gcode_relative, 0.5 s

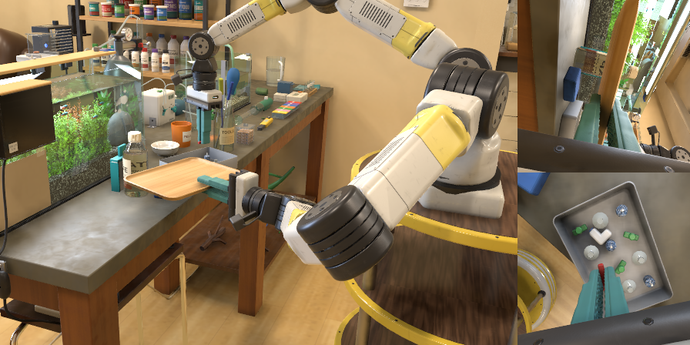R 745 -161 854, 0 0 -100, 85 -53 0, 6. L 614 116 833, 94 -34 -1, 1 0 100, 12. Camera 121 1179 1281, 30 -89 -33, -94 -33 4

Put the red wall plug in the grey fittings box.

T1 G91 G1 X0.5 Y-1.7 Z-0.9 A0.0 B0.0 C0.0 S0.2
T2 G91 G1 X0.0 Y0.0 Z0.0 A0.0 B0.0 C0.0 S0.0
